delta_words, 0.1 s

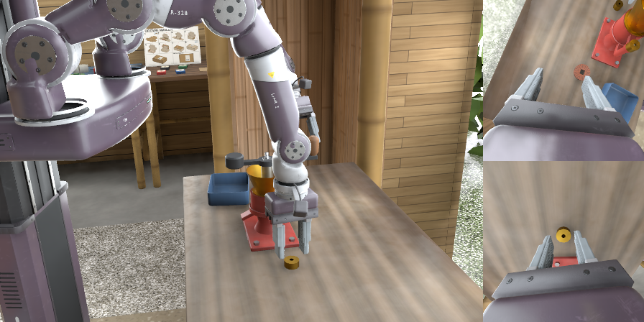R 79 510 856, 0 100 0, -96 0 -28, 42. L 144 408 1233, 19 82 -54, -95 1 -31, 76. Base. Camera 552, -2 35 94, 100 5 0

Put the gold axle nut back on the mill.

R down 20 away 1 tipaway 0 L right 0 B500500500
